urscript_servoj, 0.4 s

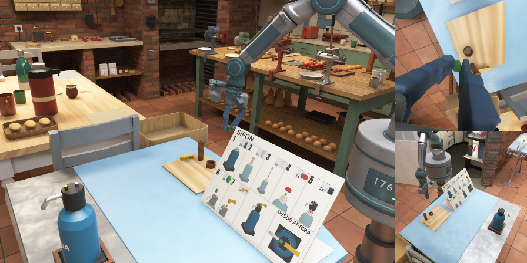R joints 72 48 90 6 36 59, 242 -600 999, 8 -8 -99, 70 -70 11, 15. Torso joints 332. Base. Camera 1193 139 1496, -67 -63 -40, -70 72 3
servoj([1.2540, 0.8372, 1.5724, 0.0964, 0.6302, 1.0284])
rq_move(212)
set_torso([0.332])
set_base([0.000, 0.000, 0.0000])

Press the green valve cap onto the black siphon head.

servoj([1.2533, 0.8115, 1.3129, -0.0019, 0.9071, 1.5962])
rq_move(230)
set_base([0.000, 0.000, -0.0002])
